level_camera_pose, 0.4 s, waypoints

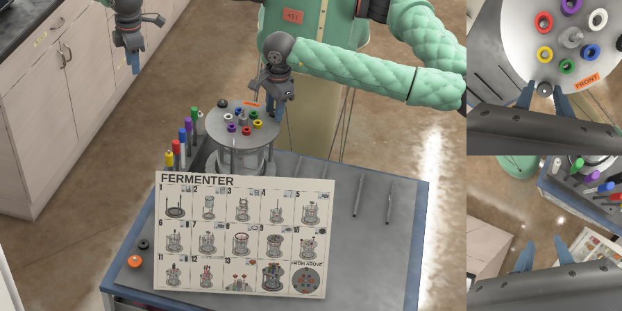R -257 1014 1452, 0 100 0, 41 0 -91, 39. L 139 1093 1351, 0 100 0, -47 0 88, 38. Base. Camera 1304, 2 68 73, 100 -2 0
R436754613500600500541500409039 L535773588500600500453500588038 B500500500

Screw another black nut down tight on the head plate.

L535773588500600500403500524038
